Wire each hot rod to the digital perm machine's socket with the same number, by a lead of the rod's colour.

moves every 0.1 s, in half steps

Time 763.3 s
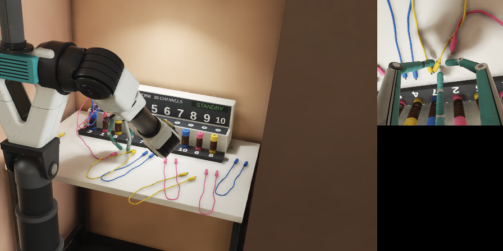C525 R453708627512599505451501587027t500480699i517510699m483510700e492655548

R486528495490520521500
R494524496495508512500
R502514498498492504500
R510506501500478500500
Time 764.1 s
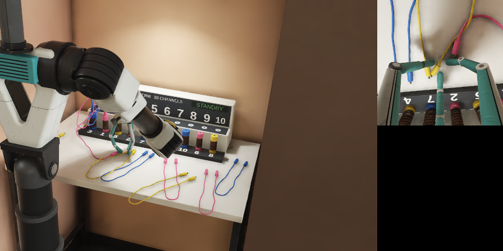C525 R454712628504600502440500580027t500480699i518511699m483510700e495655547

R502502498i499499501
R500502498500498498500
hold
hold
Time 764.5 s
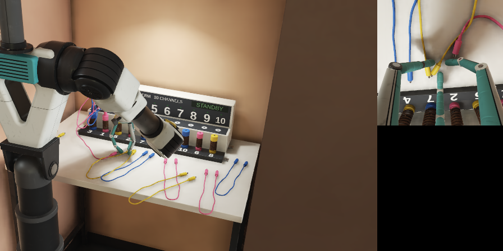C525 R454712628504600503439500579027t500480699i517510699m483510700e495654547

R498502496507500487500
R497504494514500473500
R495512492517500467500
R493522491517500471500
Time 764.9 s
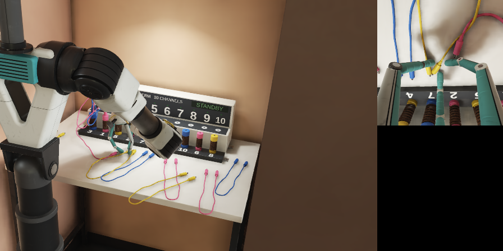C525 R454712628516598510439502579025t500480699i515509698m483510700e494655546

R497528494510500481500
R502532496505500488500t500501501i502501503m503498500
Rt500503501i502500504m504497500
R504528498i503500504m504497500
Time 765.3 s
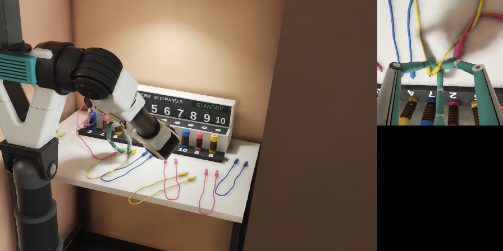C525 R454712627522597513439503579016t500482699i507506696m486508700e493656546

Rt500502501i502500503m505497500
Rt500503501i502499503m505498500
Rm505497500
Rt500498501i501499503m505497500
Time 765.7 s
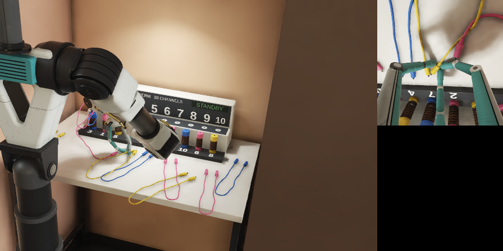C525 R454712627523596513439504579010t500483699i505504697m491506700e492656547

Rt500499501i504501502m502498499
Rt500510497i491494496m515491493
Rt500522492i479487489m528484485
Rt500529489i470482483m535480480
